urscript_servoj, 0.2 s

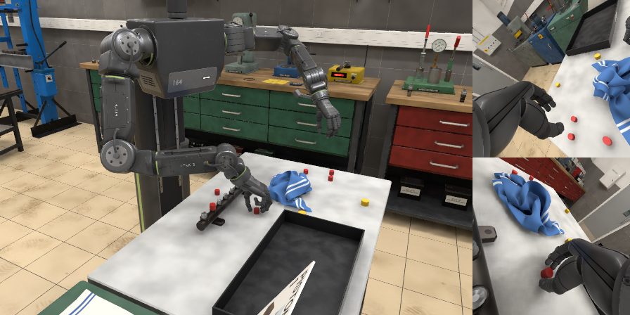R joints 17 21 -52 100 25 -57 2, 418 3 17, -1 -1 -100, 64 77 -1, 25, tips 13 21 105, 20 58 106, 5 58 106, -8 34 56, -18 33 50. L joints 100 95 -125 124 56 -35 29, 404 361 173, 0 0 -100, -97 26 0, 30, tips 13 -18 104, 18 -61 105, 4 -61 105, -10 -61 102, -23 -62 92. Torso joints 816. Base. Camera 1074 -710 603, -66 63 -40, 69 73 1
servoj([0.3024, 0.3749, -0.9066, 1.7497, 0.4436, -1.0015, 0.0418]) # right
rq_move(177) # right
set_thumb([0.013, 0.021, 0.105]) # right
set_index([0.020, 0.058, 0.106]) # right
set_middle([0.005, 0.058, 0.106]) # right
set_ring([-0.008, 0.034, 0.056]) # right
set_little([-0.018, 0.033, 0.050]) # right
servoj([1.7466, 1.6658, -2.1899, 2.1726, 0.9785, -0.6156, 0.5006]) # left
rq_move(160) # left
set_thumb([0.013, -0.018, 0.104]) # left
set_index([0.018, -0.061, 0.105]) # left
set_middle([0.004, -0.061, 0.105]) # left
set_ring([-0.010, -0.061, 0.102]) # left
set_little([-0.023, -0.062, 0.092]) # left
set_torso([0.816])
set_base([0.000, 0.000, 0.0000])

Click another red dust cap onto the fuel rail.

rq_move(207) # right
set_thumb([0.013, 0.027, 0.105]) # right
set_index([0.020, 0.052, 0.106]) # right
set_middle([0.005, 0.052, 0.106]) # right
set_ring([-0.008, 0.034, 0.055]) # right
set_base([0.000, 0.000, -0.0002])
